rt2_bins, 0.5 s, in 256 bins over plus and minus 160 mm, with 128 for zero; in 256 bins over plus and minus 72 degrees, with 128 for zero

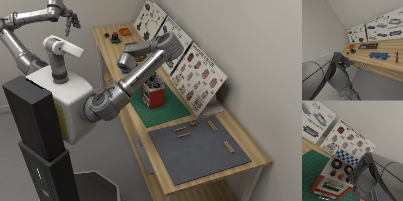R 538 -146 166, 14 -12 -98, 74 -64 18, 0, tips 22 48 87, 19 51 134, 6 47 80, -11 44 71. L 465 381 378, 0 0 -100, -95 -32 0, 104, tips 9 10 133, 25 -112 135, 6 -113 135, -11 -113 131. Base. Camera -575 -926 1148, 64 44 -63, 59 -81 3

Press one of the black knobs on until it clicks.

0 128 128 123 128 128 128 255 128 128 128 128 128 128 128 128 128 128 128 128 128 128 128 128 128 128 0 128 128 128 128 128 128 128 128 128 128 128 128 128 128 128
